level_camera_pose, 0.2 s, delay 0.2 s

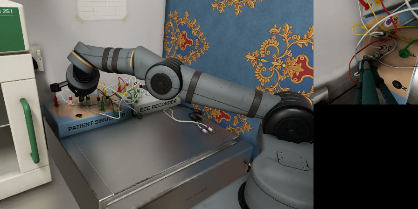R -272 363 853, -29 67 68, 92 40 0, 13. Camera 451, 2 41 91, 100 -5 0
R432591463471567568592540500013

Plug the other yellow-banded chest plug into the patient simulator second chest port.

R432595464472569567592539499000
